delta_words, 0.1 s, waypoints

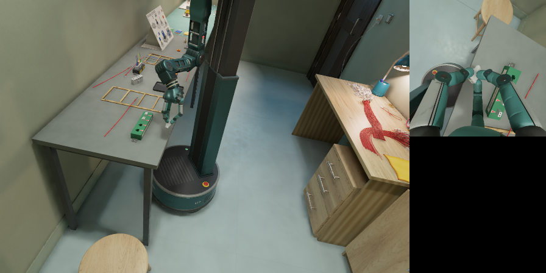R -59 706 968, -9 92 -38, -97 0 23, 11, tips 0 -17 152, 5 3 151, -15 9 152. Base. Camera 1620, 10 62 78, 99 -16 0

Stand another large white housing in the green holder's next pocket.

R left 2 tipaway 0 close 11t500506497i500500500m506493496 B527497385
